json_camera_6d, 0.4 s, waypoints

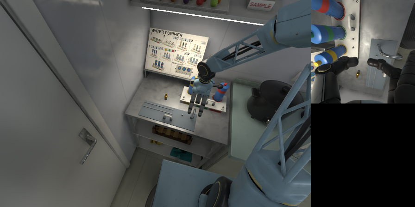R 265 -45 885, 8 44 89, -31 86 -40, 22, tips 0 -24 158, 30 125 157, 0 21 160, -30 123 158. Base. Camera 1674, 0 -59 -81
{"arm": {"position": [0.265, -0.045, 0.885], "rotation": [0.948, 0.243, -0.206, -0.308, 0.863, -0.401], "gripper": 0.022, "thumb": [0.000, -0.024, 0.158], "index": [0.030, 0.125, 0.157], "middle": [0.000, 0.021, 0.160], "ring": [-0.030, 0.123, 0.158]}, "base": [0.000, 0.000, 0.000]}

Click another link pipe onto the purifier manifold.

{"arm": {"position": [0.131, 0.016, 0.890], "rotation": [0.948, 0.250, -0.197, -0.310, 0.865, -0.396], "gripper": 0.022, "thumb": [0.000, -0.024, 0.158], "index": [0.030, 0.124, 0.157], "middle": [0.000, 0.021, 0.160], "ring": [-0.030, 0.125, 0.157]}, "base": [0.000, 0.000, 0.000]}
